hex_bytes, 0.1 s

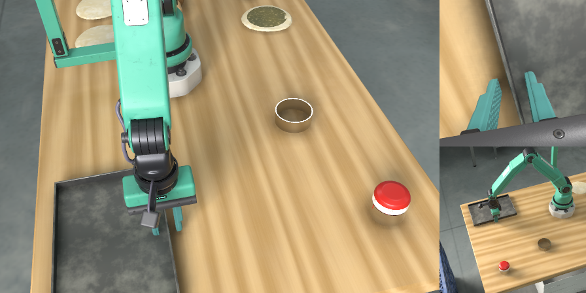R -118 695 494, 0 100 0, -98 0 -20, 30. Camera 1595, -3 71 70, 100 4 0

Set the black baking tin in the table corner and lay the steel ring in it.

80480077F800800800BB2
